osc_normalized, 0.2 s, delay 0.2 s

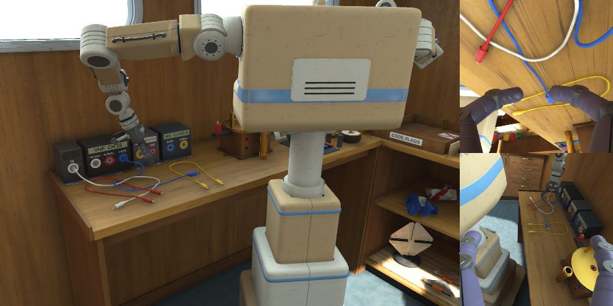R 319 -117 451, -26 86 -44, 93 34 11, 126, tips 0 -74 146, 0 74 147. L 241 474 85, 7 -40 -91, 99 17 0, 27, tips 0 22 130, 0 -22 130. Base. Camera -967 343 562, 93 -11 -35, -11 -99 2

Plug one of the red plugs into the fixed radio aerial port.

[0.000, 0.000, 0.000, 0.000, 0.000, 0.000, -1.00, 0.000, 0.000, 0.000, 0.000, 0.000, 0.000, -0.079, -0.003, -0.009, -0.020, 0.007, -0.224, 0.57, 0.000, 0.000, 0.000, 0.000, 0.000, 0.000, 0.000, 0.000, 0.000]
